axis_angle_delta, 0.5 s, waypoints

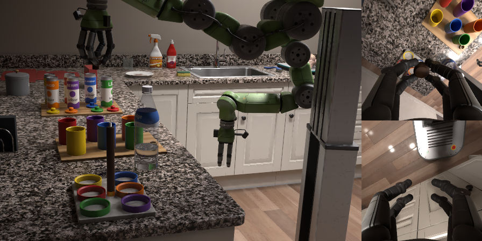R 246 -200 810, 0 0 -100, 12 99 0, 40, tips 18 -28 147, 18 28 146, -18 28 146, -18 -28 146. L 685 251 1279, 5 -4 -100, -55 -84 1, 12, tips 18 13 146, 18 -14 146, -18 -15 146, -18 14 146. Base. Camera 388 1614 1471, 3 -96 -26, -100 -3 3

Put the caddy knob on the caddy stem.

right position: 0.0 0.0 0.0; gripper: 4.0; thumb: 0.0 0.0 0.0; index: 0.0 0.0 0.0; middle: 0.0 0.0 0.0; ring: 0.0 0.0 0.0
left position: -3.4 13.7 -3.4; rotation: 0.03 0.07 1.00 37.1; gripper: 0.9; thumb: 0.0 -0.1 0.0; index: 0.0 0.2 -0.1; middle: 0.0 0.1 0.0; ring: 0.0 -0.1 0.0
base: 0.0 0.0 0.0
